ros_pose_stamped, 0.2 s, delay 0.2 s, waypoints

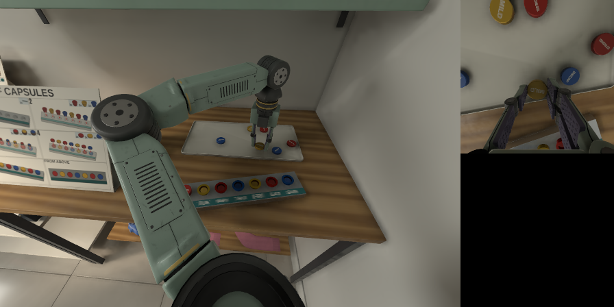R 707 -53 850, 1 0 -100, -19 -98 0, 35. Base. Head 6 45. Camera 237 8 1248, 71 8 -70, 11 -99 0
pose: {position: {x: 0.7068, y: -0.0528, z: 0.8502}, orientation: {x: 0.995, y: -0.097, z: 0.003, w: 0.001}}
gripper: {position: 0.0351}
base: {forward: 0.0000, left: 0.0000, turn_left: 0.000}
head: {pan: 0.105, tilt: 0.777}

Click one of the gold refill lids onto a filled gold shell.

pose: {position: {x: 0.6436, y: -0.0014, z: 0.8849}, orientation: {x: 0.964, y: -0.266, z: 0.000, w: -0.001}}
gripper: {position: 0.0001}
base: {forward: -0.0001, left: 0.0000, turn_left: 0.000}
head: {pan: 0.110, tilt: 0.771}
